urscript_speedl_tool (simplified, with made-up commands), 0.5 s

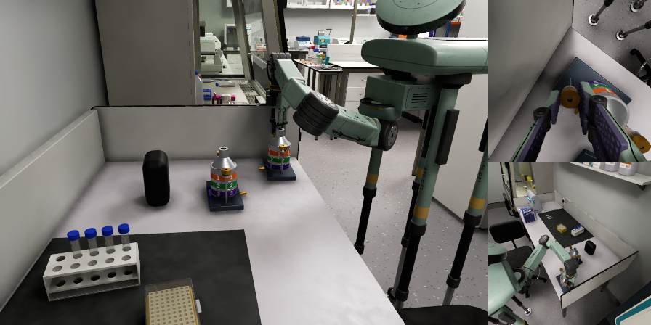R 128 376 1245, 0 100 0, 64 0 -77, 25. Base. Camera 1312, 0 38 93, 100 -1 0

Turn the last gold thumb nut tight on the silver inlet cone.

speedl(in_tool([-0.001, -0.001, 0.000, 0.00, 0.00, 2.10]), a=5)
rq_move(222)
set_base([0.000, 0.000, 0.000])
